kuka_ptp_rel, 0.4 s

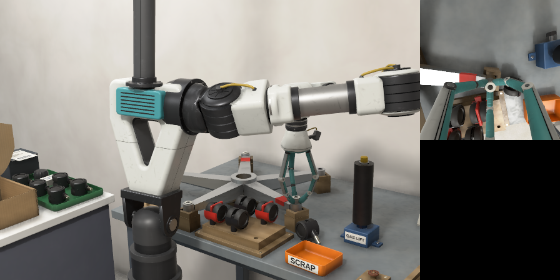R joints 121 72 -123 132 -90 79 18, 343 -252 88, -1 -1 -100, -77 -64 2, 11, tips 0 -11 199, 11 6 199, -11 6 199. Torso joints 277. Base. Camera -1116 -919 727, 81 52 -28, 54 -84 -4

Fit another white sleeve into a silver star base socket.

GRIP(11.8)
SET_thumb({thumb_x 0.0, thumb_y -8.3, thumb_z 2.1})
SET_index({index_x 10.7, index_y 6.3, index_z 3.7})
SET_middle({middle_x -10.0, middle_y 5.7, middle_z 3.6})
